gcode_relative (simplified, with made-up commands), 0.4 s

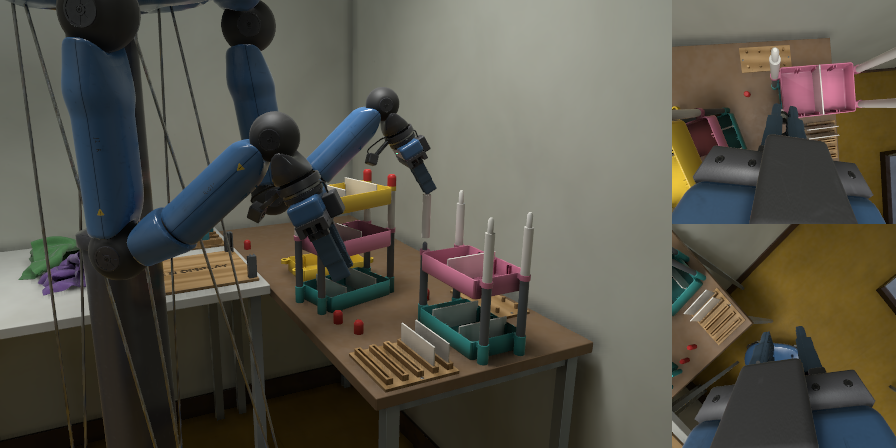R 421 -124 324, 42 12 -90, 26 -97 0, 34. L 426 423 344, 43 25 -87, 51 -86 0, 10. Base. Camera 746 -944 636, -36 89 -27, 93 37 -1

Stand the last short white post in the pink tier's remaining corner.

T2 G91 G1 X-0.4 Y-0.3 Z-17.3 A0.3 B-0.1 C0.0 S0.3
